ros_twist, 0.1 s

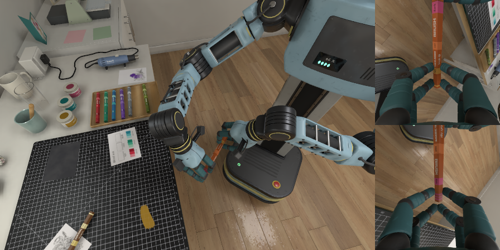R 506 -214 826, -2 47 -88, 0 88 47, 11, tips 19 -11 131, 19 16 131, -19 6 131, -19 -6 131. L 363 -208 828, -1 -53 -85, 1 -85 53, 7, tips 19 11 130, 19 -12 131, -19 -12 131, -19 11 130. Camera 691 -136 1378, -47 -32 -82, -54 84 -2

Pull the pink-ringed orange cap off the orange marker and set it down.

right_twist: {linear: {x: 0.000, y: 0.000, z: 0.000}, angular: {x: 0.00, y: 0.00, z: 0.00}}
right_gripper: {position: 0.000}
right_thumb: {thumb_x: 0.000, thumb_y: 0.082, thumb_z: -0.085}
right_index: {index_x: 0.000, index_y: -0.107, index_z: -0.144}
right_middle: {middle_x: 0.000, middle_y: -0.100, middle_z: -0.152}
right_ring: {ring_x: 0.000, ring_y: 0.100, ring_z: -0.152}
left_twist: {linear: {x: 0.000, y: 0.000, z: 0.000}, angular: {x: 0.00, y: 0.00, z: 0.00}}
left_gripper: {position: 0.000}
left_thumb: {thumb_x: 0.000, thumb_y: 0.000, thumb_z: 0.000}
left_index: {index_x: 0.000, index_y: 0.000, index_z: 0.000}
left_middle: {middle_x: 0.000, middle_y: 0.000, middle_z: 0.000}
left_ring: {ring_x: 0.000, ring_y: 0.000, ring_z: 0.000}
